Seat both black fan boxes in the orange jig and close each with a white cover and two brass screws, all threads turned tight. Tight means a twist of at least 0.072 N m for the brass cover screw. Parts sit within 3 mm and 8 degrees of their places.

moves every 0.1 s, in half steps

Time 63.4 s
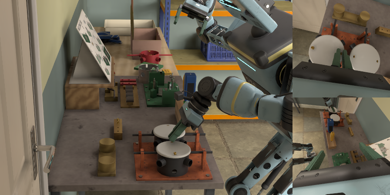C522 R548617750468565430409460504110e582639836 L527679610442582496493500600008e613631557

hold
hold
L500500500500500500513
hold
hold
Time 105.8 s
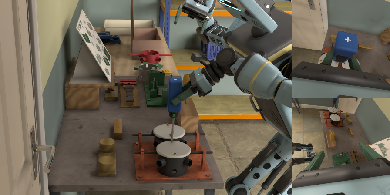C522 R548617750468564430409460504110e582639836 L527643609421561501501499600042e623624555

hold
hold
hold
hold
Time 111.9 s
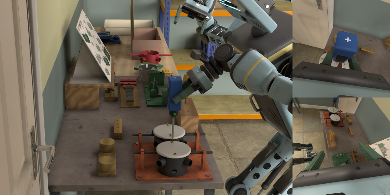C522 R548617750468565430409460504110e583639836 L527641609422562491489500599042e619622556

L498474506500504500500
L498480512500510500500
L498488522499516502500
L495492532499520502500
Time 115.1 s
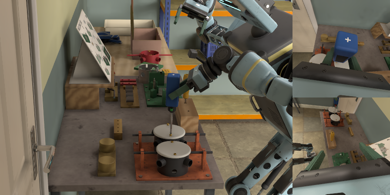C522 R548617750468564430409460504110e582639836 L526643621422561512515499599042e618623556

L501506498
L501510498
hold
hold
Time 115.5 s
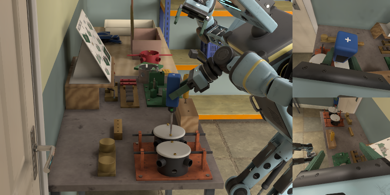C522 R548617750468564430409460504110e582639836 L527643621421561512515500599042e618623556

hold
hold
hold
L499510498
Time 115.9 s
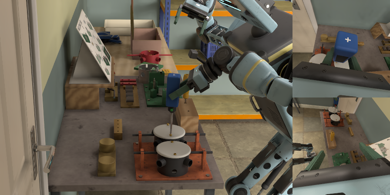C522 R548617750468564430409460504110e582639836 L527644621421561512515499599042e618623556

hold
hold
hold
hold
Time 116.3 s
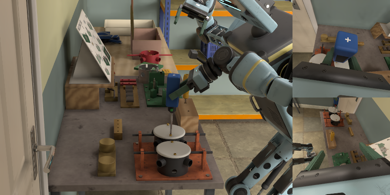C522 R548617750468564430409460504110e582639836 L526644621422561512515499599042e618623556

hold
L498510499
hold
hold
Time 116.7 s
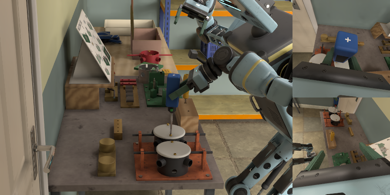C522 R548617750468564430409460504110e582639836 L526644621422561512515500599042e618623556

L499510498
hold
hold
hold
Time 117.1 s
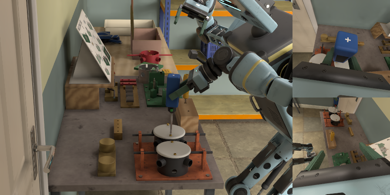C522 R548617750468564430409460504110e582639836 L526644621422561512515499599042e618623556

hold
hold
hold
hold
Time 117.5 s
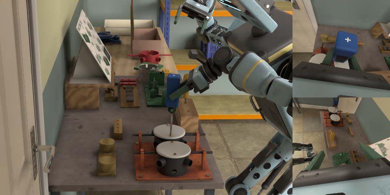C522 R548617750468564430409460504110e582639836 L526644621422561512515499599042e618623556

hold
hold
hold
hold
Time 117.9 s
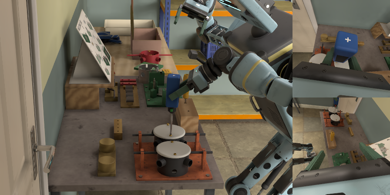C522 R548617750468564430409460504110e582639836 L526644621422561512515499599042e618623556

hold
hold
hold
L498510499
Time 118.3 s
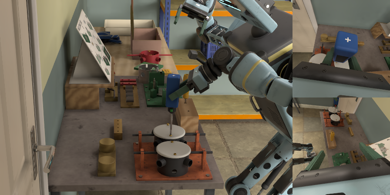C522 R548617750468564430409460504110e582639836 L526644621422561512515499599042e618623556

hold
hold
hold
hold
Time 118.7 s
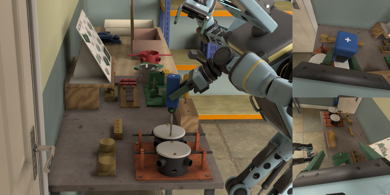C522 R548617750468564430409460504110e582639836 L526644621422561512515499599042e618623556

hold
hold
hold
hold
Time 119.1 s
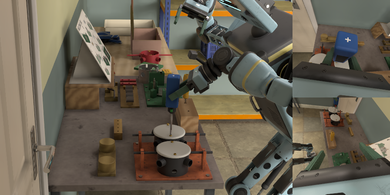C522 R548617750468564430409460504110e582639836 L526644621422561512515500599042e618623556

hold
hold
hold
hold
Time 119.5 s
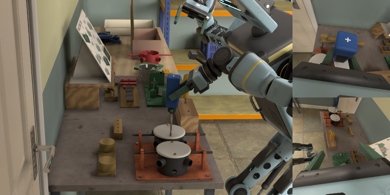C522 R548617750468564430409460504110e582639836 L526644621422561512515499599042e618623556

L499508498
hold
hold
hold
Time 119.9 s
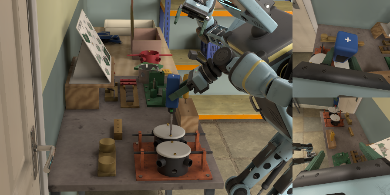C522 R548617750468564430409460504110e582639836 L526644621422561512515499599042e618623556

hold
hold
hold
hold
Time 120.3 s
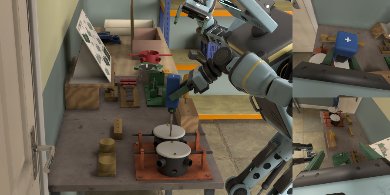C522 R548617750468564430409460504110e582639836 L526644621422561512514499599042e618623556

hold
hold
hold
hold
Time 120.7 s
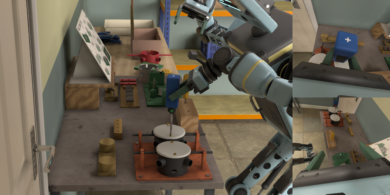C522 R548617750468564430409460504110e582639836 L526644621422561512514499599042e618623556

hold
hold
hold
hold
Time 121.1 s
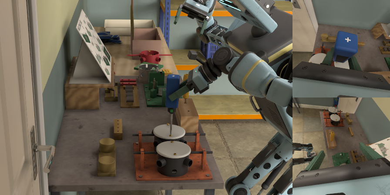C522 R548617750468564430409460504110e582639836 L526644621422561511513499599042e617623556

hold
L500504500
L500500500496502499500
L500500500496490499500e486488506
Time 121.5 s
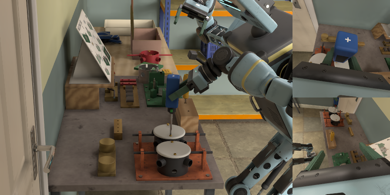C522 R548617750468564430409460504110e582639836 L526644621422561510512499599042e617623556

L500498500498480499500
L501490498498482499500
L501482498
L501472498
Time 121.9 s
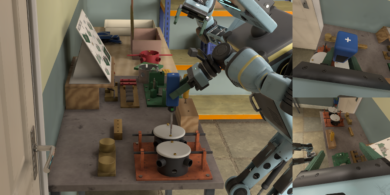C522 R548617750468565430409460504110e582639836 L526642621422562502502500600042e613621558

L501468502500502500500
L499472510500506500500
L498480522500512500500
L495486544499522502500e488490507
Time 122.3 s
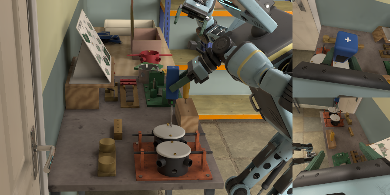C522 R548617750468565430409460504110e582639836 L526637624422562507509500600042e612619559

L491492564501528502500e478490510
L491500572502528501500e469494514
L492506571500528500500e466494517
L494508555500522500500
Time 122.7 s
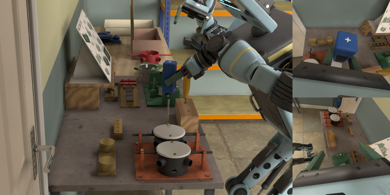C522 R548616750468564430409460504110e582639836 L524638639425562523529500596042e606617562

L497508539500516500500
L499504523
L500500513499504502500
L500500506
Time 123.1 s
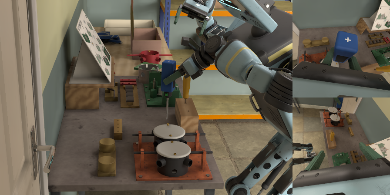C522 R548617750468565430409460504110e582640836 L524639644426562527535501594042e603617563

hold
hold
L501498498
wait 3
L504502499
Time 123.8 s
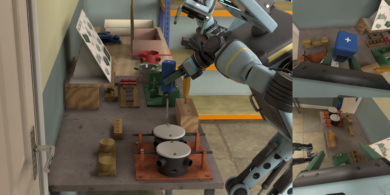C522 R548617750468565430409460504110e582640836 L524639644426562527535500594042e603617563

L509506498
L509510498
L506510500
L504512499
